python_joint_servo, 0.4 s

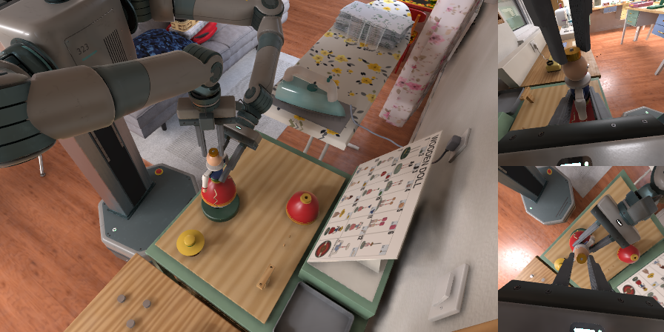R joints 119 28 -113 116 -70 72 142, 515 -100 1065, 0 0 -100, 89 46 0, 33. L joints 84 30 -106 106 132 -24 118, 515 -99 955, -15 -86 -49, -98 17 0, 38. Torso joints 722. Base. Camera 802 -530 1664, -24 56 -80, 92 40 1
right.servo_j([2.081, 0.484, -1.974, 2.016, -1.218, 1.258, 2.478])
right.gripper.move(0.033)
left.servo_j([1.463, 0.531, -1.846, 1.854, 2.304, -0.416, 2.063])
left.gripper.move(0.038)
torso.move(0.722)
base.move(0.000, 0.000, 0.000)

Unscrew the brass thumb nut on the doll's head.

right.servo_j([2.123, 0.468, -2.030, 2.015, -1.189, 1.211, 2.918])
right.gripper.move(0.013)
left.servo_j([1.465, 0.528, -1.855, 1.852, 2.299, -0.414, 2.067])
left.gripper.move(0.029)
